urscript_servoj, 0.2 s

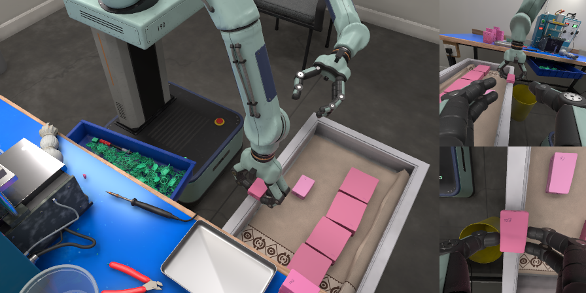R joints 6 71 -18 84 -13 25 -10, 614 -328 625, 0 0 -100, 100 -3 0, 40, tips 0 -31 159, 15 31 160, -15 31 160. L joints 42 101 59 74 -37 53 -13, 624 -56 771, -3 -97 -25, -97 -3 23, 63, tips 0 44 177, 15 -42 178, -15 -42 178. Torso joints 540. Camera 839 -847 1495, -36 53 -77, 83 56 0
servoj([0.1052, 1.2440, -0.3186, 1.4649, -0.2315, 0.4414, -0.1689]) # right
rq_move(189) # right
set_thumb([0.000, -0.031, 0.159]) # right
set_index([0.015, 0.031, 0.160]) # right
set_middle([-0.015, 0.031, 0.160]) # right
servoj([0.7393, 1.7704, 1.0322, 1.3000, -0.6443, 0.9333, -0.2282]) # left
rq_move(149) # left
set_thumb([0.000, 0.044, 0.177]) # left
set_index([0.015, -0.042, 0.178]) # left
set_middle([-0.015, -0.042, 0.178]) # left
set_torso([0.540])

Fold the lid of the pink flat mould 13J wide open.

servoj([0.1122, 1.2621, -0.3166, 1.4481, -0.2308, 0.4393, -0.1691]) # right
rq_move(213) # right
set_thumb([0.000, -0.027, 0.157]) # right
set_index([0.015, 0.028, 0.159]) # right
set_middle([-0.015, 0.028, 0.159]) # right
servoj([0.7380, 1.7711, 1.0322, 1.2974, -0.6443, 0.9345, -0.2286]) # left
set_thumb([0.000, 0.043, 0.177]) # left
